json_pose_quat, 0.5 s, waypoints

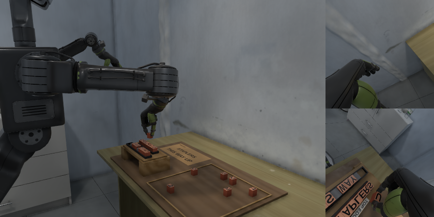R 467 3 130, 2 -5 -100, -25 97 -5, 8, tips 15 30 125, 15 62 126, 6 45 63, -10 43 56, -22 41 51. L 462 420 354, -1 0 -100, -100 -9 1, 96, tips 15 12 123, 21 -106 124, 4 -106 125, -13 -107 122, -28 -104 102. Base. Camera -33 -952 462, 50 84 -20, 86 -52 -1
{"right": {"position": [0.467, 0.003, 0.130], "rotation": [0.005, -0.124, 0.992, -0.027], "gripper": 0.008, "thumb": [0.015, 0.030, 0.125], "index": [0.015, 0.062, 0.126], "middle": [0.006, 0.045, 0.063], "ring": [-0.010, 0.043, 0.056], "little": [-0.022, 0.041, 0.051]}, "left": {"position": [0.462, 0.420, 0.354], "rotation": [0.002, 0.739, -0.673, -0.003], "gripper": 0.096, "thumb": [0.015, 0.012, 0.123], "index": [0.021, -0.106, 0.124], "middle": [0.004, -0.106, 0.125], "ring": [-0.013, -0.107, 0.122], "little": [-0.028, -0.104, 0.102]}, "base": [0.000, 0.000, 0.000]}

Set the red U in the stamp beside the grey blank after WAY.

{"right": {"position": [0.421, 0.024, 0.129], "rotation": [0.023, -0.502, 0.864, -0.039], "gripper": 0.000, "thumb": [0.016, 0.040, 0.122], "index": [0.017, 0.053, 0.123], "ring": [-0.011, 0.044, 0.055], "little": [-0.021, 0.041, 0.051]}, "left": {"position": [0.462, 0.419, 0.354]}}
